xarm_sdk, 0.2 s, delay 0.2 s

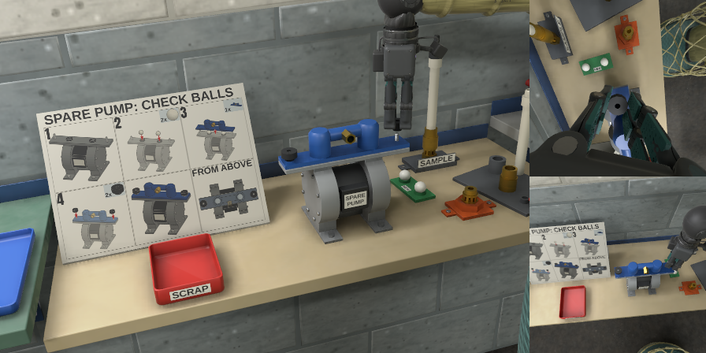R 608 70 1009, 0 0 -100, -88 48 0, 29. Camera -312 551 1406, 87 -19 -45, -25 -96 -8
arm.set_servo_cartesian([608.2, 70.0, 1009.1, 179.8, -0.2, -118.8])
arm.set_gripper_position(217)

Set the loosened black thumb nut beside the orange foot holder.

arm.set_servo_cartesian([572.2, 50.6, 1013.7, 179.9, -0.1, -138.6])
arm.set_gripper_position(140)
